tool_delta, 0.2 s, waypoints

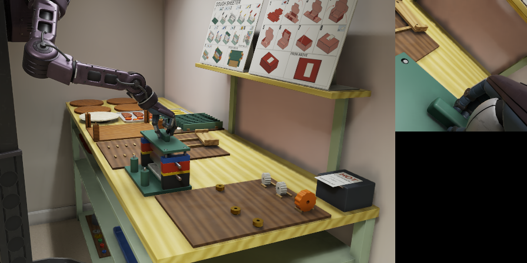R -100 333 1180, 2 100 -1, 92 -2 39, 11, tips 12 25 104, 20 49 105, 5 50 105, -9 36 47, -18 35 43. Base. Camera 486, 1 26 97, 100 -3 0

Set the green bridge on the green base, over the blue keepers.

R500500507500500500489t502517494i498491496m499491496r500500500l500500500 B500500500
